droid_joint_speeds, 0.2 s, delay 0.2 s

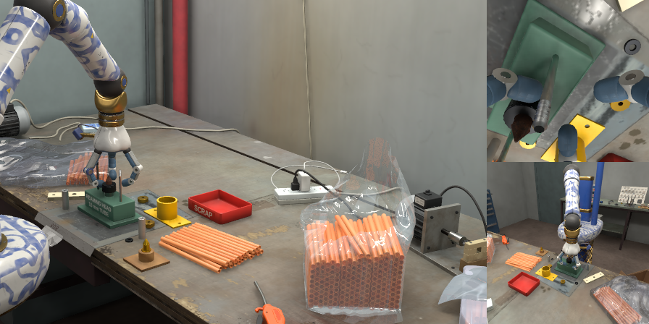R joints -23 40 6 93 -5 47 30, 509 228 66, -1 -1 -100, 100 2 -1, 47, tips 0 -31 132, 27 16 132, -27 15 132. Torso joints 480. Base. Camera -387 -1312 718, 61 72 -32, 77 -64 2

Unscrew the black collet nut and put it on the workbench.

[0.10, -0.16, 0.00, 0.30, 0.01, -0.14, -0.08, 0.67, 0.000, 0.000, 0.000, 0.000, 0.000, 0.000, 0.000, 0.000, 0.000, 0.000, 0.000, 0.001, 0.00]
